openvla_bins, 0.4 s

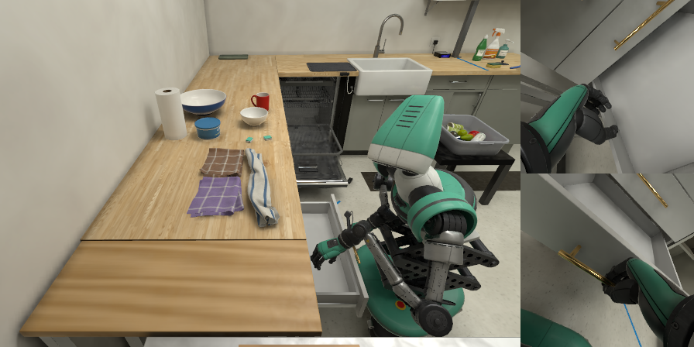R 460 346 1346, -3 82 57, -100 -3 0, 0, tips 15 53 121, 21 61 125, 5 59 124, -12 63 121, -28 70 109. L 251 344 1085, 2 82 57, 100 -1 -2, 36, tips 15 -21 124, 21 -72 125, 4 -72 125, -13 -73 122, -27 -75 109. Base. Camera 1557, -1 -82 -57

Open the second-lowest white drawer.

133 128 128 128 128 127 0 128 128 128 128 128 128 128 128 128 128 128 128 128 128 128 128 128 128 128 128 128 96 128 128 128 128 128 128 128 128 128 128 128 128 128 128 128 128 128 128
